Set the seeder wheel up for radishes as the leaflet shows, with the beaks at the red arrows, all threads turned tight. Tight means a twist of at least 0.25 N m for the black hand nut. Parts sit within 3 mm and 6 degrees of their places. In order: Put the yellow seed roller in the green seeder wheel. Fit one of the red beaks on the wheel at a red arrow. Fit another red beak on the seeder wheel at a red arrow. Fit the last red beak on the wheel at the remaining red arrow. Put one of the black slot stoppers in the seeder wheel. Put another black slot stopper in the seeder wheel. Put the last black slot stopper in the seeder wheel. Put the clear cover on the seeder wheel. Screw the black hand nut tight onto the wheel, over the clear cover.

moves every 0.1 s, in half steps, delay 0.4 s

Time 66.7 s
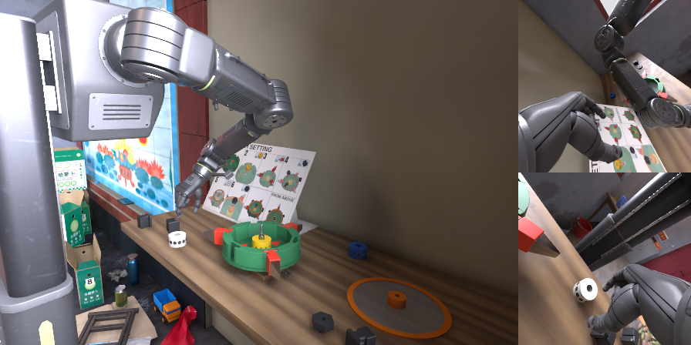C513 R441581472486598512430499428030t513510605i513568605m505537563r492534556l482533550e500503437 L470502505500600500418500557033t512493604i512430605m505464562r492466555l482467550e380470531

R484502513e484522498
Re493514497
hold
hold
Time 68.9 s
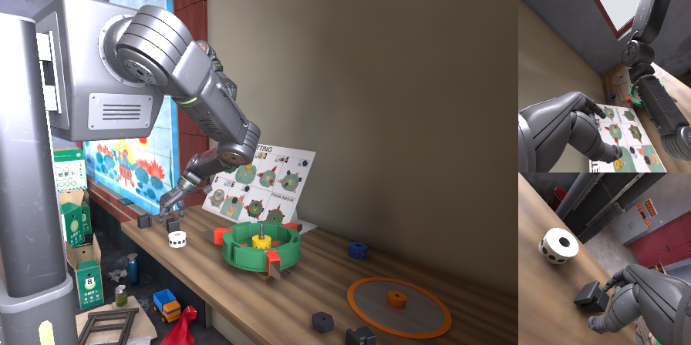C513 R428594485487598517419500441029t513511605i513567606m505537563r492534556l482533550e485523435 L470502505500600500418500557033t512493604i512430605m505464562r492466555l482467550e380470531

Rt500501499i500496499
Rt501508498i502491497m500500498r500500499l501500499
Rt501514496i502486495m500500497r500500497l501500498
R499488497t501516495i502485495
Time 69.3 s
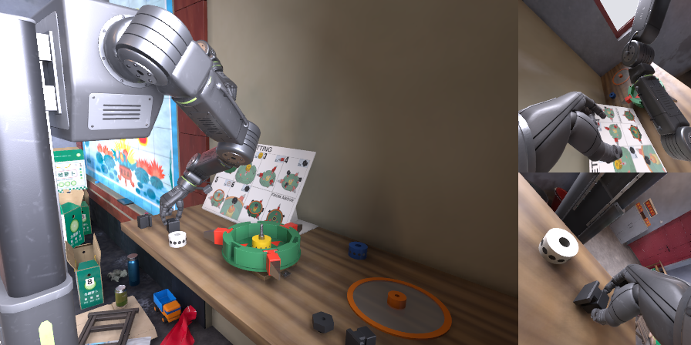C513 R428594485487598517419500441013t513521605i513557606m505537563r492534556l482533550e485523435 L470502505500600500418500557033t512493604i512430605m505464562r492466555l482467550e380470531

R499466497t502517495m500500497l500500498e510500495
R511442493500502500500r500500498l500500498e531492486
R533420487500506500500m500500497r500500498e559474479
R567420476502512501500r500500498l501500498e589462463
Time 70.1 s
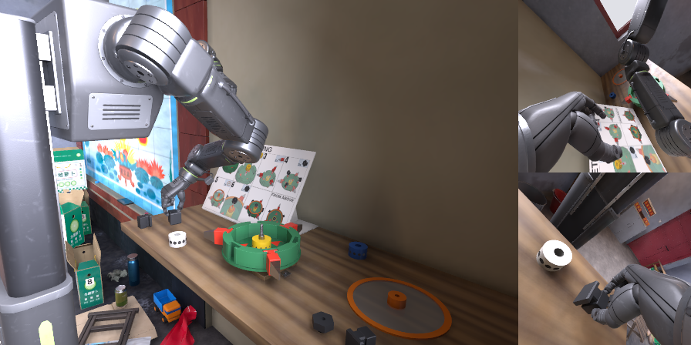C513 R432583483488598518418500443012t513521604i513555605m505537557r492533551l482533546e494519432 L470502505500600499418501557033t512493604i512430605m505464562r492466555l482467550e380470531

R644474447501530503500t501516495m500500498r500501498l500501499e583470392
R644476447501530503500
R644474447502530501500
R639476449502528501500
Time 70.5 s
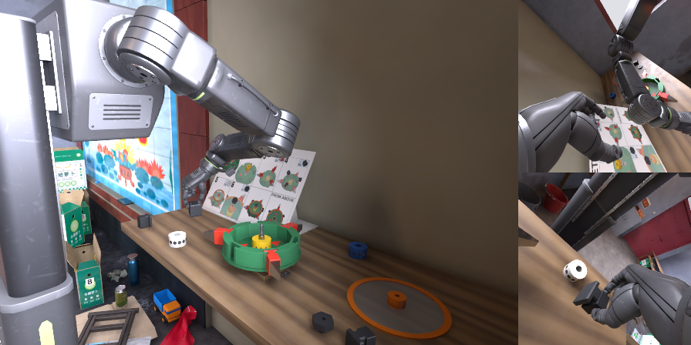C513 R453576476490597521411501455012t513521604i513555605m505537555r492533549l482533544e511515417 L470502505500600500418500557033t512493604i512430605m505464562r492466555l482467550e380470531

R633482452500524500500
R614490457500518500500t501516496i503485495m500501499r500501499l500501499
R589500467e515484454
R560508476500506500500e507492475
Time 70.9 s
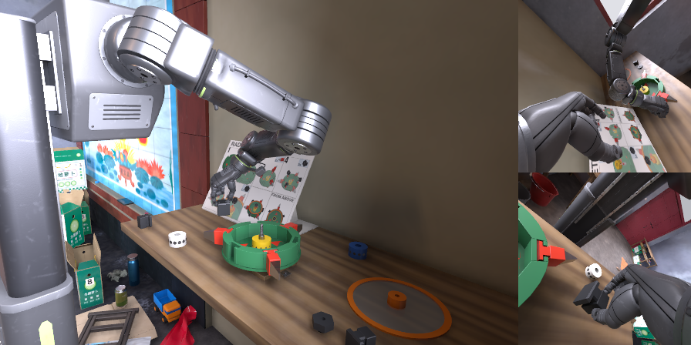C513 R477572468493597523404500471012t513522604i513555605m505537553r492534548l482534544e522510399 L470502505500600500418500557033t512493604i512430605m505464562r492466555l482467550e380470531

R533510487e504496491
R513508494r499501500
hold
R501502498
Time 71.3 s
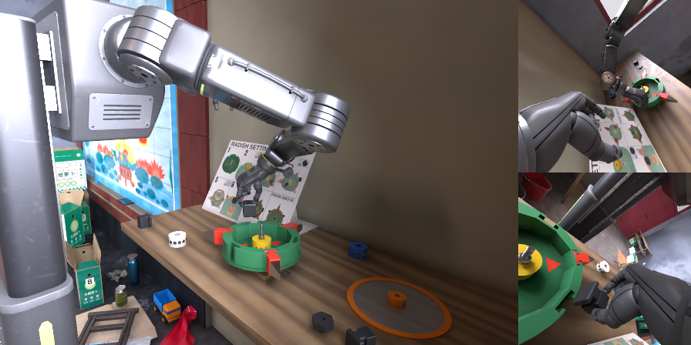C513 R493571462494597524402500478012t512522604i514555605m505538553r492535547l482535543e525507389 L470502505500600500418500557033t512493604i512430605m505464562r492466555l482467550e380470531

hold
hold
hold
R497502501498506499500
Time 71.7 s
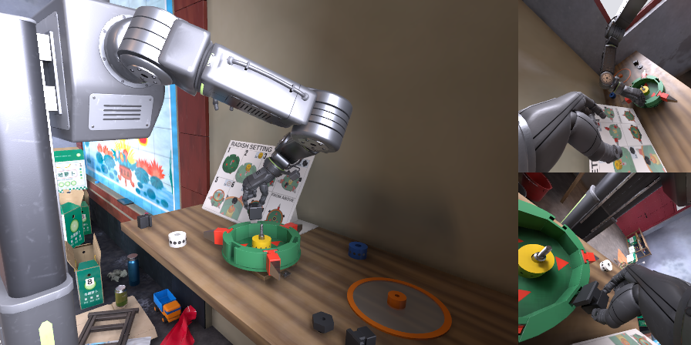C513 R495573462495597524402500479012t512522604i514555605m505538552r491536547l482535543e525507389 L470502505500600500418500557033t512493604i512430605m505464562r492466555l482467550e380470531

R495504502496510500500
R495506502
hold
R498506499t503516495i501485495
R498510499
R498514499
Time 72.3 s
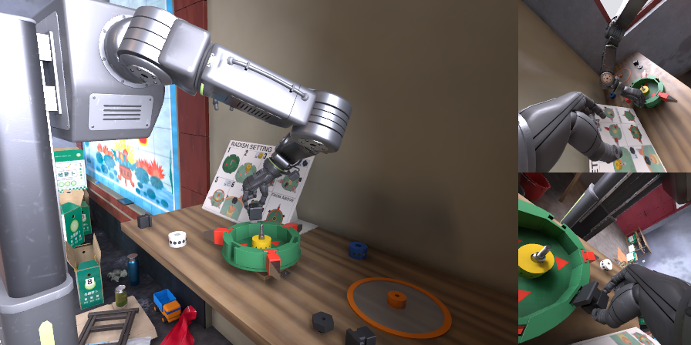C513 R495573462495597523402499482012t512522604i514555605m505538552r491536547l482535543e525508389 L470502505500600500418500557033t512493604i512430605m505464562r492466555l482467550e380470531

R498518499
R499522497
R499528497
R499534497498500499500
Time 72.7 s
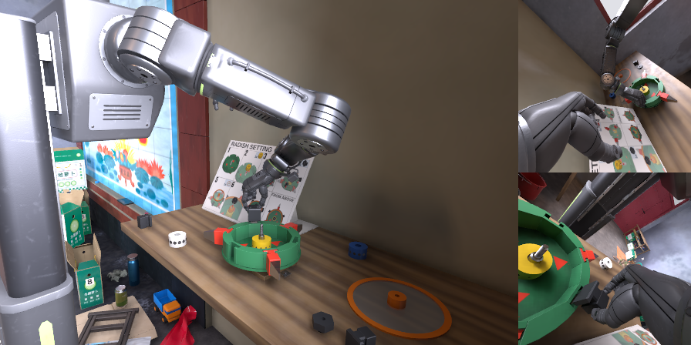C513 R495575462495597522401499483012t514522604i513555605m505538552r491536547l482535543e524509390 L470502505500600500418500557033t512493604i512430605m505464562r492466555l482467550e380470531

R498536499496502499500
R498534499494502498500
R498530499
R500520500496500499500
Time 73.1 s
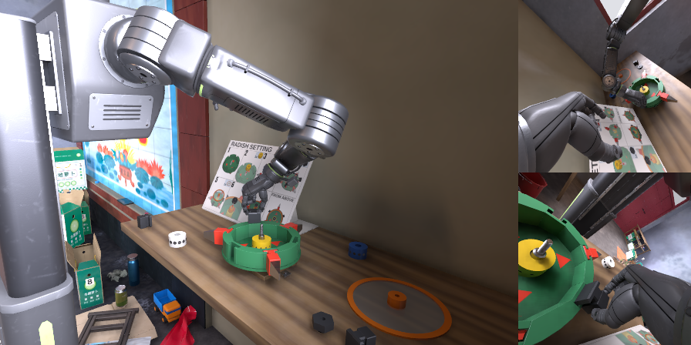C513 R495579462495597522401499483012t513522604i513555605m505538552r491536547l482535543e523511391 L470502505500600500418500557033t512493604i512430605m505464562r492466555l482467550e380470531

R498512499
R499506497
hold
hold
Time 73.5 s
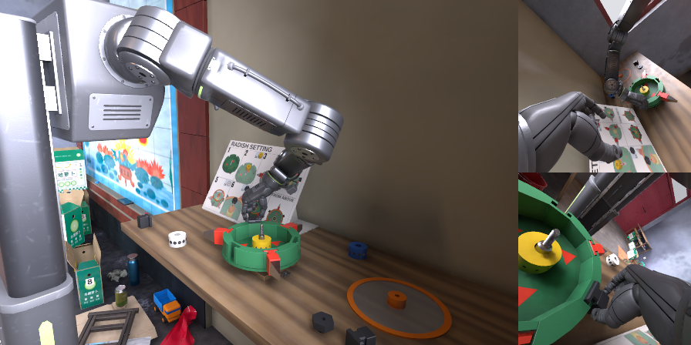C513 R495584462496598519401499484012t513522604i513555605m505538552r491536547l482535543e522513393 L470502505500600500418500557033t512493604i512430605m505464562r492466555l482467550e380470531

Rt501512497i502489497
Rt501504499i501496499
Rt500499500i500501500
Ri500501500
Rt501498500i500501500
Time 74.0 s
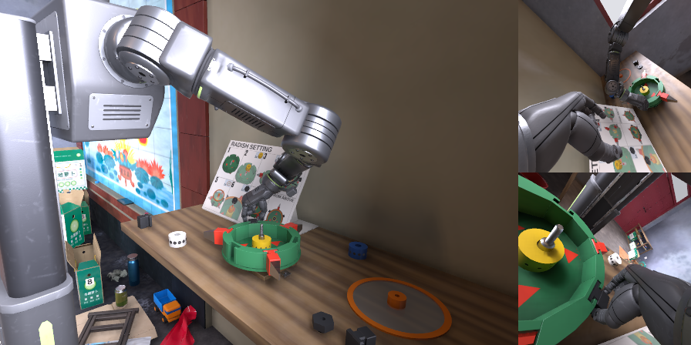C513 R495585462496598519401499484014t512521604i513556605m505538552r491536547l482535543e521513393 L470502505500600500418500557033t512493604i512430605m505464562r492466555l482467550e380470531

Rt501498500i500502500
Rt501494500i500506500m500500502r500499501l500499501
Rt500490500i500511500m500499505r500498503l500500502
Rt500492500m500500505r500499505l500499503
Rm500500505l501498504
Rm500500505r500500502l501498504
Rm500499504r500500502l500500502
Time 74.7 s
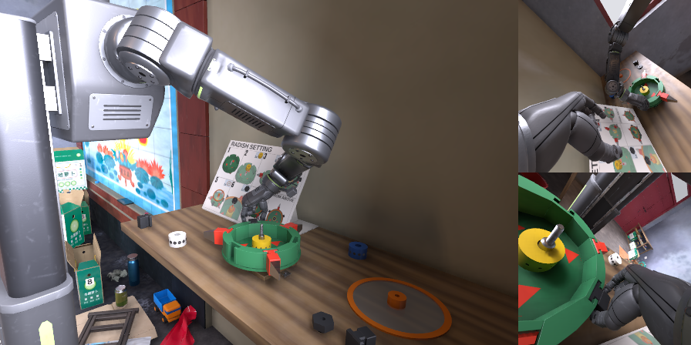C513 R495585462496598519401499484023t513514604i513563605m505537555r491535548l481535544e521514393 L470502505500600500418500557033t512493604i512430605m505464562r492466555l482467550e380470531

R498496499l500500501
R498476499r500500502l500500501
R501454496m500500501
R515438476498508499500r500500502l501500501e523462468
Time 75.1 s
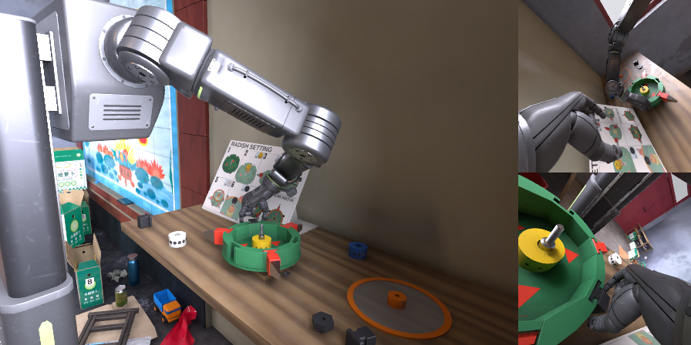C513 R495585462496598519401499484030t513510604i513568605m505537561r491534552l482533548e521514393 L470502505500600500418500557033t512493604i512430605m505464562r492466555l482467550e380470531

R534436449498516499500l501500501
R558454419496526499500
R574476400496536500500
R583494386494544500500
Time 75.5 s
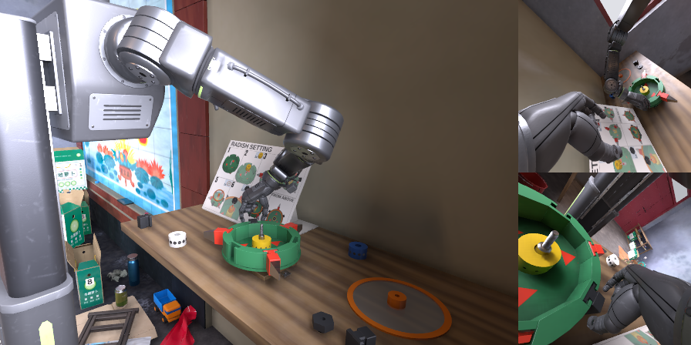C513 R495580462497598519401500485030t513510604i513568605m505537562r491534555l482533549e523511391 L470502505500600500418500557033t512493604i512430605m505464562r492466555l482467550e380470531

R585502382493548502500
R587504383493552502500e490460383
R584504384493554502500
R580506383491558501500
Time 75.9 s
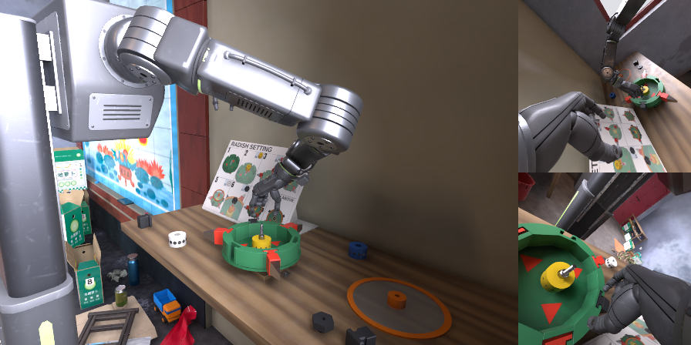C513 R506574447500599517400500503030t513510604i513568605m505537563r491534555l482533550e526505373 L470502505500600500418500557033t512493604i512430605m505464562r492466555l482467550e380470531

R576506381491558501500
R570506377493558502500
R563504372492558504500
R552504368492558504500
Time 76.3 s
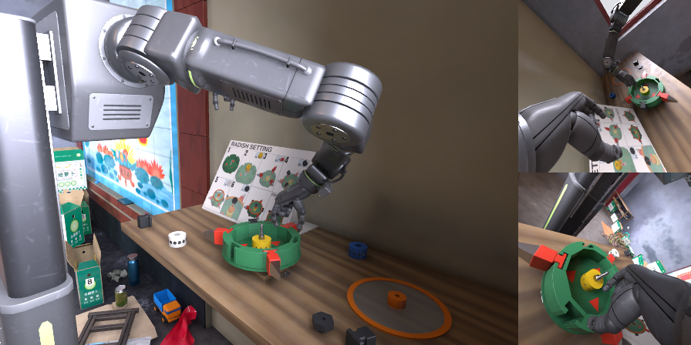C513 R520575428504599512405499532030t513510604i513568605m505537563r491534555l482533550e524498355 L470502505500600500418500557033t512493604i512430605m505464562r492466555l482467550e380470531

R544504365492558504500
R537506362494558504500
R534506359494556504500
R532506356496554505500
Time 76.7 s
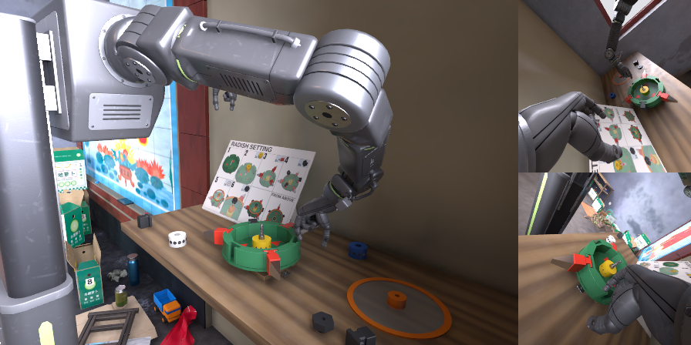C513 R531576408505600507421500561030t513510604i513568605m505537563r491534555l482533550e519492340 L470502505500600500418500557033t512493604i512430605m505464562r492466555l482467550e380470531

R532506356496550505500
R530508362496544505500
R529512372497538503500
R523516393497528503500
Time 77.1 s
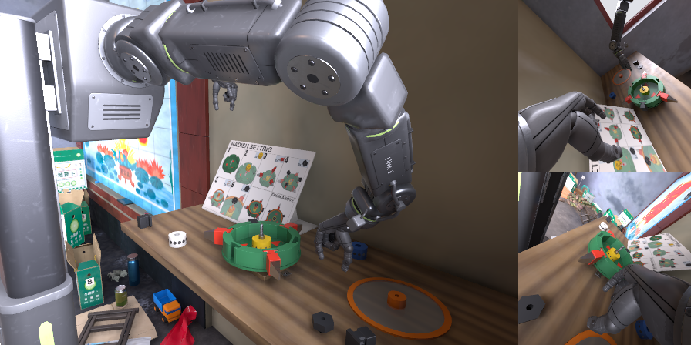C513 R537578385503600502444500583030t513510604i513568605m505537563r491534555l482533550e512483330 L470502505500600500418500557033t512493604i512430605m505464562r492466555l482467550e380470531

R517520421
R509518452
R503514475
hold
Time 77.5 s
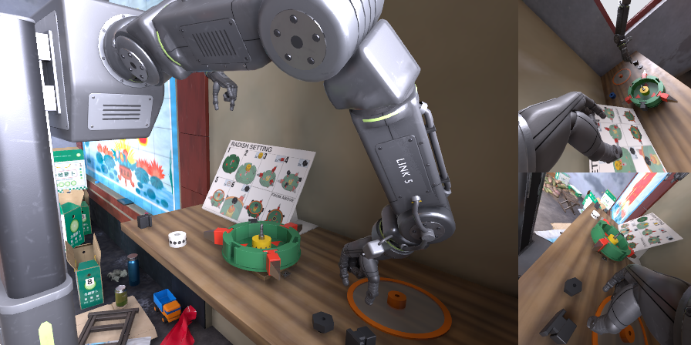C513 R542580364501600501465500594030t513510604i513568605m505537563r491534555l482533550e509479326 L470502505500600500418500557033t512493604i512430605m505464562r492466555l482467550e380470531

hold
hold
R498500499500502500500
hold
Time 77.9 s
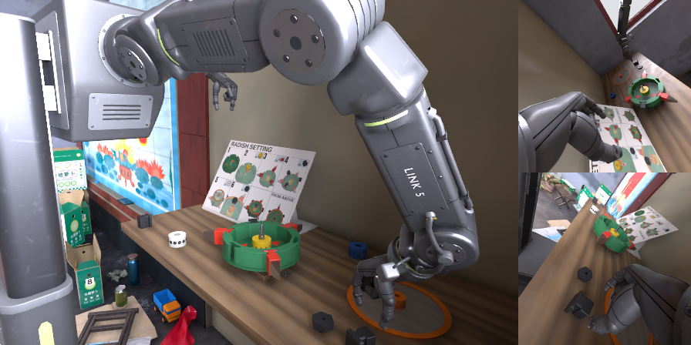C513 R544582358500600500467500595030t513510604i513568605m505537563r491534555l482533550e510481327 L470502505500600500418500557033t512493604i512430605m505464562r492466555l482467550e380470531

hold
hold
R496504500
R495508502
R495514502
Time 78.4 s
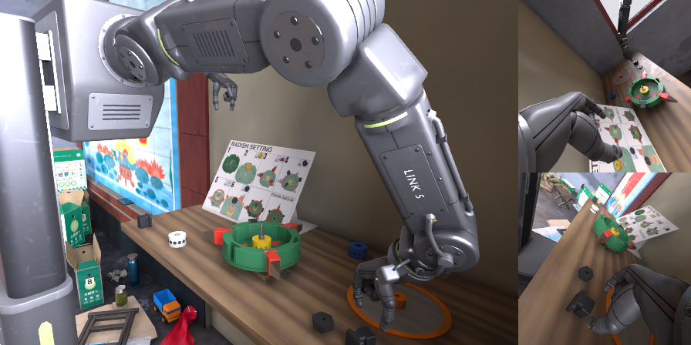C513 R544583358500600500468500595030t513510604i513568605m505537563r491534555l482533550e510481327 L470502505500600500418500557033t512493604i512430605m505464562r492466555l482467550e380470531

R496516500
R496518500
R496514500
hold
R497504501
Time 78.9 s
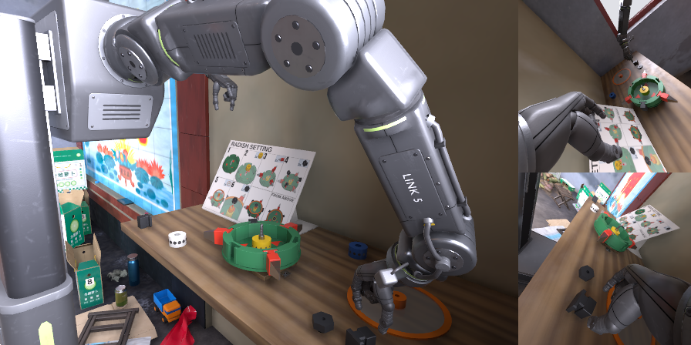C513 R544585358500600500468500595030t513510604i513568605m505537563r491534555l482533550e510482327 L470502505500600500418500557033t512493604i512430605m505464562r492466555l482467550e380470531

hold
hold
hold
R496498499
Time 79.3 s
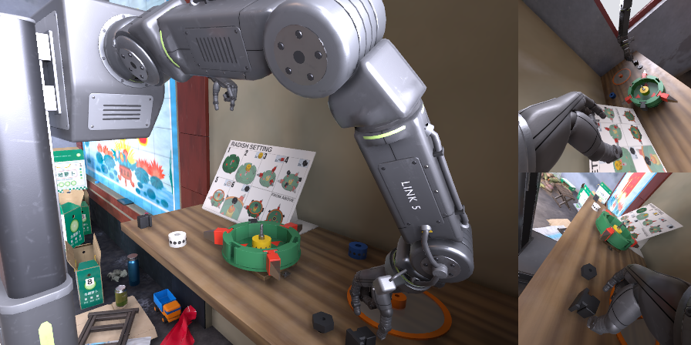C513 R543587358500600499468501595030t513510604i513568605m505537563r491534555l482533550e511484328 L470502505500600500418500557033t512493604i512430605m505464562r492466555l482467550e380470531

hold
hold
hold
R498498499500500500500
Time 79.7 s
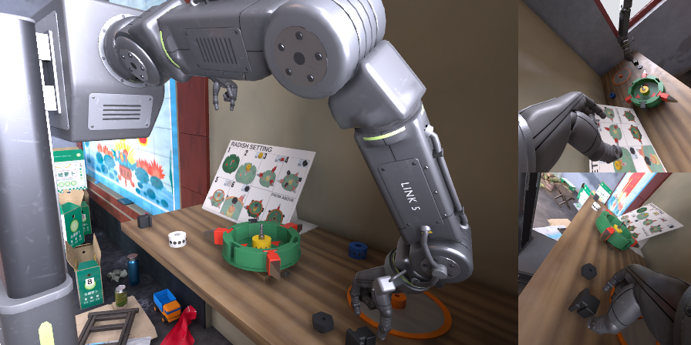C513 R543587358500600499468501595030t513510604i513568605m505537563r491534555l482533550e511484328 L470502505500600500418500557033t512493604i512430605m505464562r492466555l482467550e380470531

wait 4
R496502500 L496502500
R496514500e500516500 L496514500e502516501
R497530501e500532500 L496530500e502532501
R498540499e500544500 L498540499e502542501
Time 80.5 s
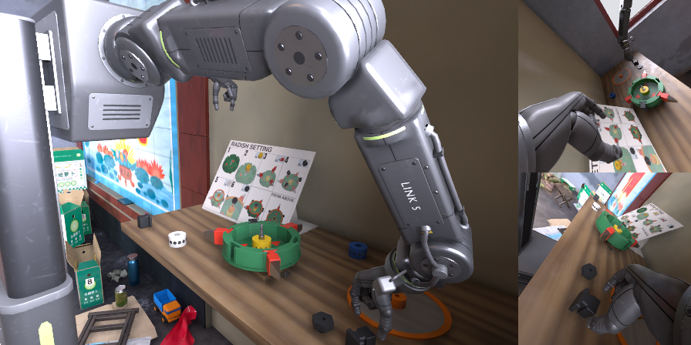C513 R543587358500600499468501595030t513510604i513568605m505537563r491534555l482533550e511484328 L470502505500600500418500557033t512493604i512430605m505464562r492466555l482467550e380470531

R498536499e500540500 L498538499e502540501
R498522499
hold
hold
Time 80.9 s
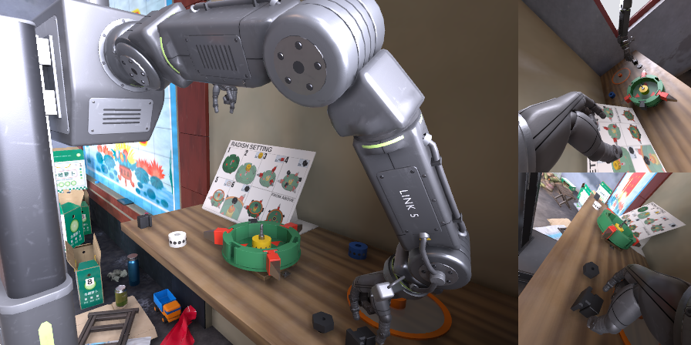C513 R543591358500600499468501595030t513510604i513568605m505537563r491534555l482533550e511488328 L470506505500600500418500557033t512493604i512430605m505464562r492466555l482467550e380474531

hold
hold
hold
Rt500506500i500494500
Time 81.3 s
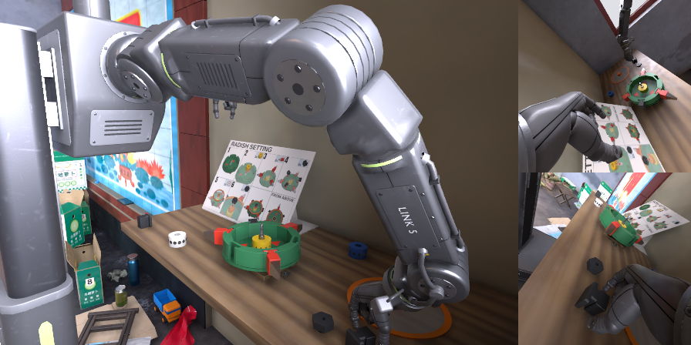C513 R543594358500600499468501595030t513510604i513568605m505537563r491534555l482533550e511491328 L470509505500600500418500557033t512493604i512430605m505464562r492466555l482467550e380477531

Rt500512500i500489500
Rt500512500i500488500
Rt499510500i500489500
Rt500507500i500495500
Rt500500499
Rt501506498i502491497m500500498r500500499l500500499
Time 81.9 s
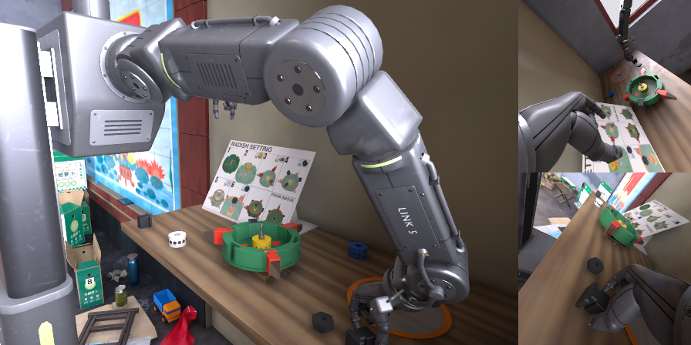C513 R543594358500600499468501595019t513517604i513561605m505537563r491534555l482533550e511491328 L470509505500600500418500557033t512493604i512430605m505464562r492466555l482467550e380477531

Rt501512496i502485495m500500497r500500497l500500498
R498488499t501514496
R497466501t501516496i502486496m500500497l501500498
R493440512500504500500r500500498l501501498 L496500500
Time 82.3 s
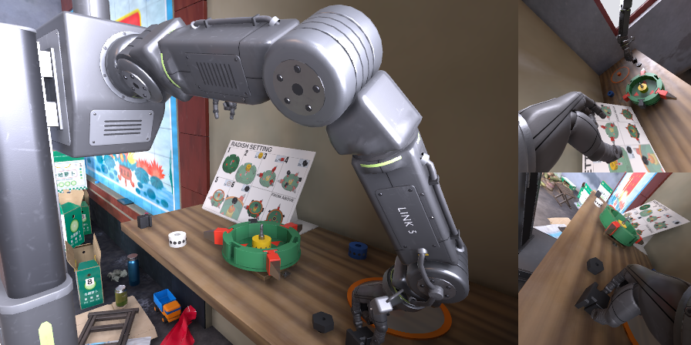C513 R543594358500600499468501595013t513521604i512556606m505537562r491534555l482533550e511491328 L470509505500600500418500557033t512493604i512430605m505464562r492466555l482467550e380477531

R487420534500510500500m500500497r500500498
R482418566501518498500i502485495r500500498l500500498
R475432602501528498500
R468450627501534498500m500500497r500500498l500500498
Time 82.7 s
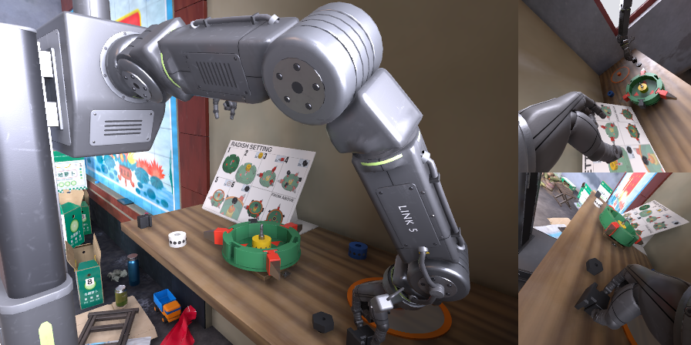C513 R543591358500600499468501595012t513521604i513555605m505537559r491534553l482533547e509488326 L470509505500600500418500557033t512493604i512430605m505464562r492466555l482467550e380477531

R465464639501540498500
R465470634501542496500
R468474625503540497500t502515496m500501498r500501498l500501499
R471478613503538497500
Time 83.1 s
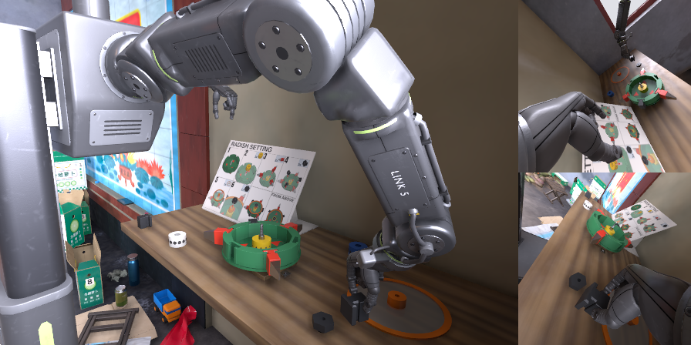C513 R541580369501600499478502598012t513522604i513555605m506537556r491534550l482533545e505480323 L470509505500600500418500557033t512493604i512430605m505464562r492466555l482467550e380477531

R472480605504534500500e529504530
R471482600504530500500
R472482598504528500500
R473482601503528497500
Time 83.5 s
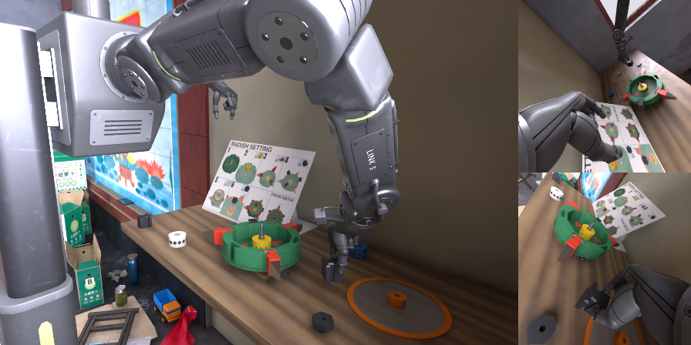C513 R536575390502600497501503600012t513522604i513555605m506537553r492535548l482534544e507479325 L470510505500600500418500557033t512493604i512430605m505464562r492466555l482467550e380477531

R475484608503530497500
R477488607502528494500
R482496594501522496500
R487504568
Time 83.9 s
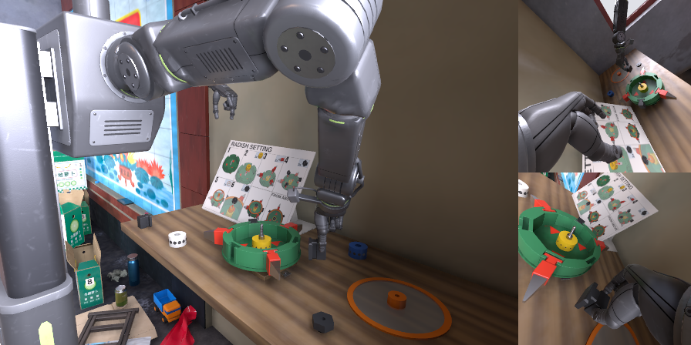C513 R531573406501600498517502599012t513521604i513555605m506538553r492535548l482535543e511484328 L470510505500600500418500557033t512493604i512430605m505464562r492466555l482467550e380477531

R492508540
R494508517
hold
hold
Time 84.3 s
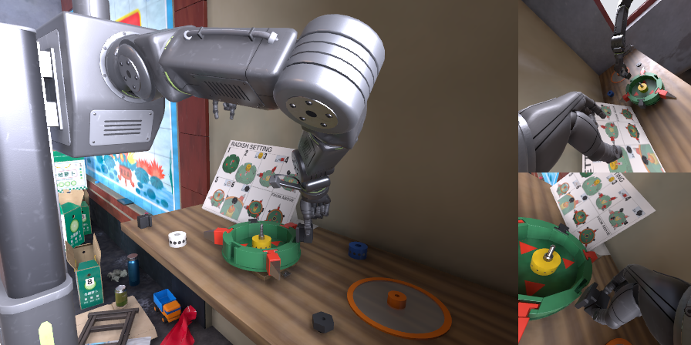C513 R528572422502600498530501595012t513521604i513555605m506538553r492535548l482535543e514498334 L470510505500600500418500557033t512493604i512430605m505464562r492466555l482467550e380477531

hold
hold
hold
hold
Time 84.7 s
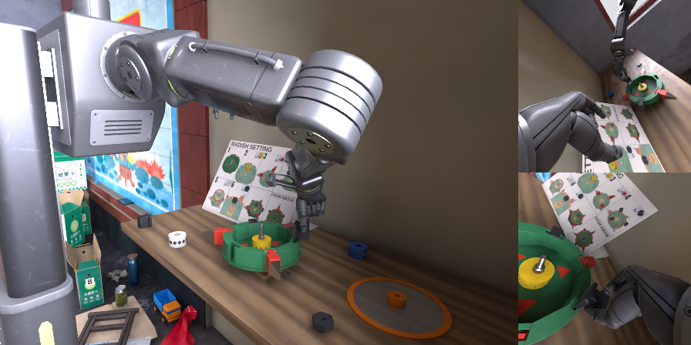C513 R527573426503600498532501595012t513521604i513555605m506538553r492535548l482535543e515501335 L470510505500600500418500557033t512493604i512430605m505464562r492466555l482467550e380477531

R496500500
hold
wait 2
R498500499504498501500
R498502499505496504500
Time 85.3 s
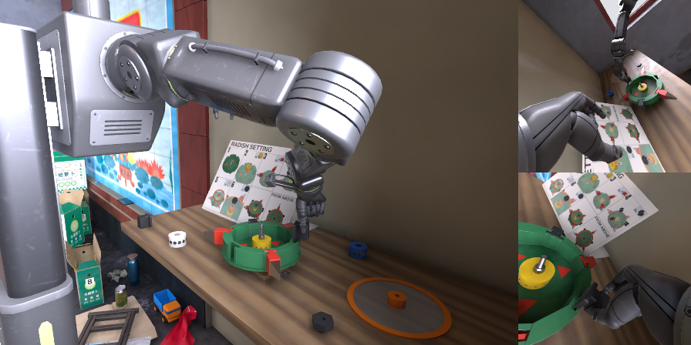C513 R527573426503600498532501595012t513521604i513555605m506538553r492535548l482535543e515501335 L470510505500600500418500557033t512493604i512430605m505464562r492466555l482467550e380477531

R498506499
R498510499
R498516499
R498518499
R498514499
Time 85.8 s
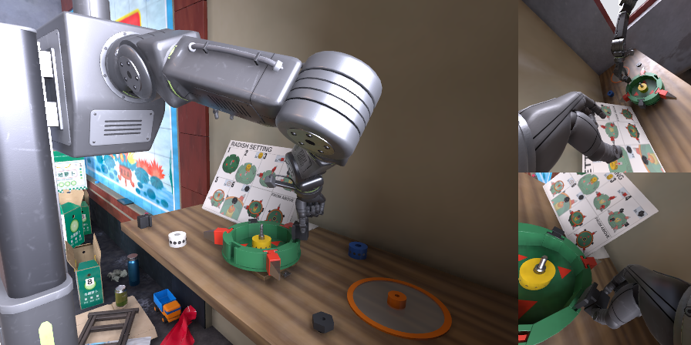C513 R527574426502600500530500595012t513521604i513555605m506538553r492535548l482535543e515501335 L470510505500600500418500557033t512493604i512430605m505464562r492466555l482467550e380477531

hold
hold
hold
hold
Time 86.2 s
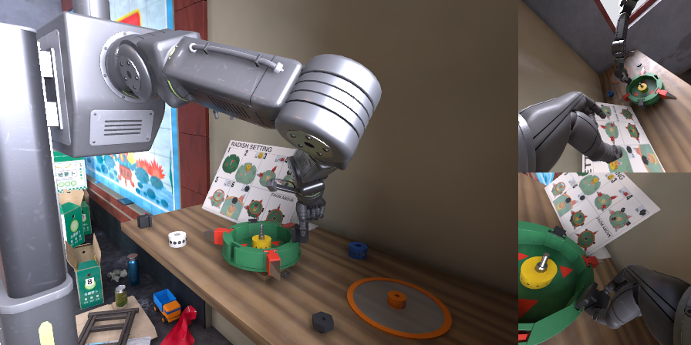C513 R527576426501600500530499595012t513522604i513555605m506538553r492535548l482535543e515502335 L470510505500600500418500557033t512493604i512430605m505464562r492466555l482467550e380477531

hold
R496502500496502492500
R494504500493502485500
R494506500493502485500
